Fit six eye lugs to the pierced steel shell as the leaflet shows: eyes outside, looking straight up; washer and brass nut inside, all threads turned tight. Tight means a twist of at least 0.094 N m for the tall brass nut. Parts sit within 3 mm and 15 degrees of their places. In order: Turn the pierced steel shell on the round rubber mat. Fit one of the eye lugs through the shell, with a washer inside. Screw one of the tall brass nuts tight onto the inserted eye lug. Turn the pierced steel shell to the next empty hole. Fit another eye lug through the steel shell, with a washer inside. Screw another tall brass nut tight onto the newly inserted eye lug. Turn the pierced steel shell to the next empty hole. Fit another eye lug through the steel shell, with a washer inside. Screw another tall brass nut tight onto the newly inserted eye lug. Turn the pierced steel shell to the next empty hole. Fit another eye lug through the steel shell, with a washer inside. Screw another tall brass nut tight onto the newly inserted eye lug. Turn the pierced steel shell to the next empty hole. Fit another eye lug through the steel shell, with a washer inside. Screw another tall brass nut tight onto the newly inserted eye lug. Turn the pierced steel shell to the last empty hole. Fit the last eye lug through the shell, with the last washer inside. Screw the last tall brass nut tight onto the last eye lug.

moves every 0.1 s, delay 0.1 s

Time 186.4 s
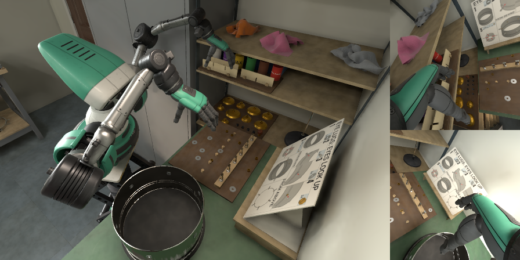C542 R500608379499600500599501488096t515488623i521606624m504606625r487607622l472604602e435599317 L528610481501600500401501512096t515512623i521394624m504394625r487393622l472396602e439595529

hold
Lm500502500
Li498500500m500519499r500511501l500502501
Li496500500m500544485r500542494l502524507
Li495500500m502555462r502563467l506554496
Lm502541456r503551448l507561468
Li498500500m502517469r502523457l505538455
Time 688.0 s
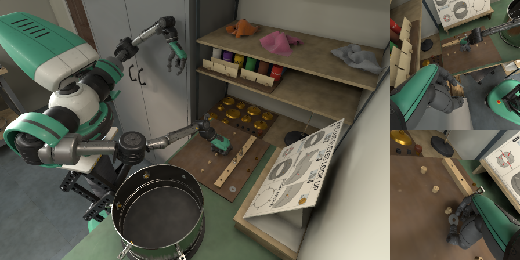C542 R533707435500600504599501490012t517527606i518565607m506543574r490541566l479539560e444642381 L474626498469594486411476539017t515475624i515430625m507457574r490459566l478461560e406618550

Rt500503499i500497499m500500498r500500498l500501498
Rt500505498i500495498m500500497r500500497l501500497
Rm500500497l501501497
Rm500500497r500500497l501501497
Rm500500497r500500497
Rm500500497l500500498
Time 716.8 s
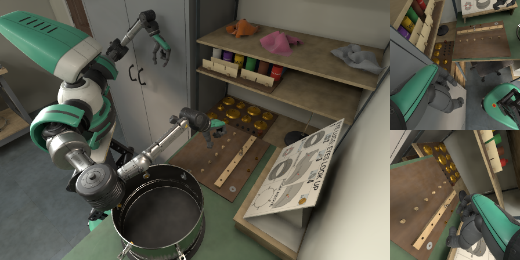C542 R521656406530594485544500590020t517522606i517571608m506543575r490541566l478539559e442620328 L453624517474594477404476513018t515476625i515430626m507457574r490460566l478461560e385625563

hold
hold
hold
hold
hold
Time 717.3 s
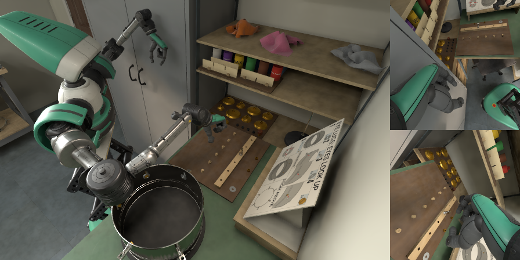C542 R522656411531594487541500591020t517522606i517571608m506543575r490541566l478539559e445620331 L450624519474594476403476509018t515476625i515430626m507457574r490460566l478461560e380626564

R504502500
R511506498
R519511496
R526514495
R534518494
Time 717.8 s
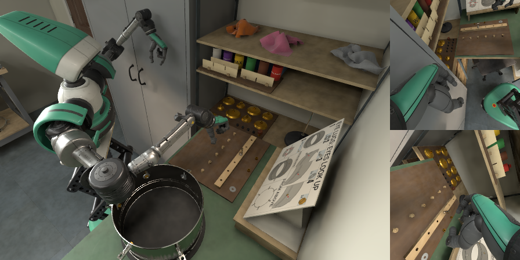C542 R526658411531594486541500591020t517522606i517571608m506543575r490541566l478539559e446621333 L450624520474594476403476510018t515476625i515430626m507457574r490460566l478461560e380626564

R540522494
R544524493
R546526492499500499500
R545527492e518511532
R542528493e518511536
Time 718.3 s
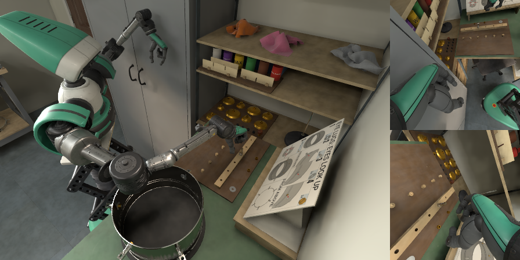C542 R546670407530594486541500591020t517522606i517571608m506543575r490541566l478539559e455626344 L450624520474594476403476510018t515476625i515430626m507457574r490460566l478461560e380626564

R535529494
R527531495
R518533497
R511533498
R505529499
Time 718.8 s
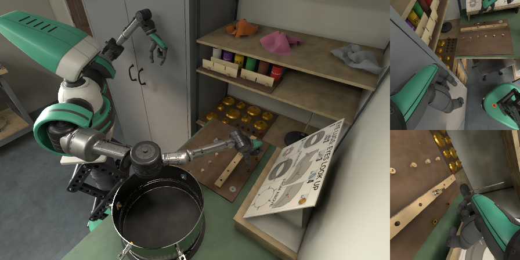C542 R563685405531594486541500591020t517522606i517571608m506543575r490541566l478539559e462634362 L450624520474594476403476510018t515476625i515430626m507457574r490460566l478461560e380625564

R502523499
R500516499
R500511500500500500500
R500505500
hold
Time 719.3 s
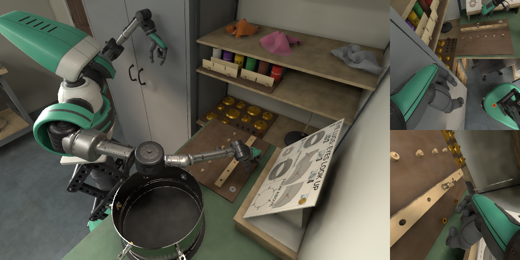C542 R565697404531594486541500591020t517522606i517571608m506543575r490541566l478539559e462639366 L450624520474594476403476510018t515476625i515430626m507457574r490460566l478461560e380625564

hold
hold
R500502500500503500500t501504500i501496500
R500505500500506500500t500502499i500497499m500500499r500500499
R500508501499510500500t500501500i500498500
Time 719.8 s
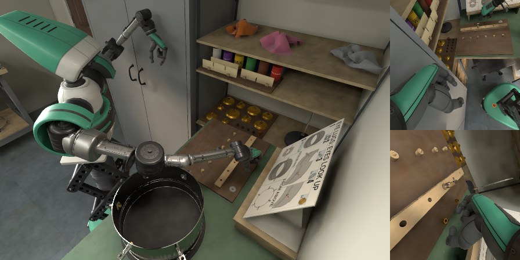C542 R565698404531594485544500590017t517524606i517569608m506543575r490541566l478539559e462639367 L450624520474594476403476510018t515476625i515430626m507457574r490460566l478461560e380625564

R501509501499513500500t500499500i500499500
R501510501500512500500t500502500i500497499m500500499r500500499l501500499
R501510500500509499500t500501500i500499500m500500501r500500501l501500500
R500510501t500502499i500498499m500501500r500499500
R500508500500502500500t501501500i500501500m500500501r500500501l500500501
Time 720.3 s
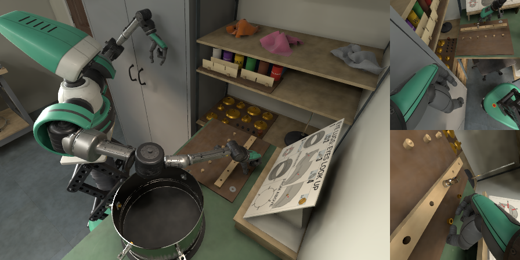C542 R565703405528594479559500580015t517525606i517567607m506543574r490540566l479539559e462640366 L450624520474594476403476510018t515476625i515430626m507457574r490460566l478461560e380625564

R500506500i500501500
R500504499t500500501i500501501
hold
hold
R500500500
hold
